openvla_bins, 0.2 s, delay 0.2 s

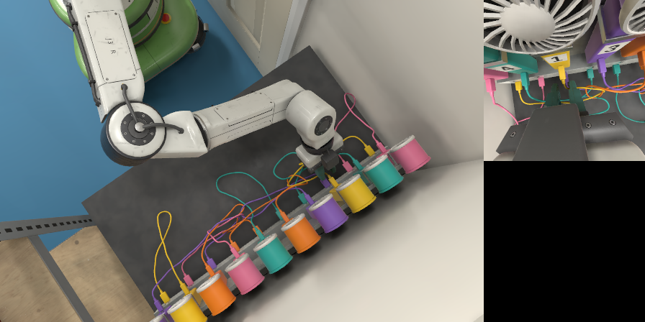R 200 22 1002, 28 50 82, -82 57 -6, 21. Base. Camera 1124, 0 -10 -100

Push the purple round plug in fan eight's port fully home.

113 127 114 128 128 128 56 128 128 128
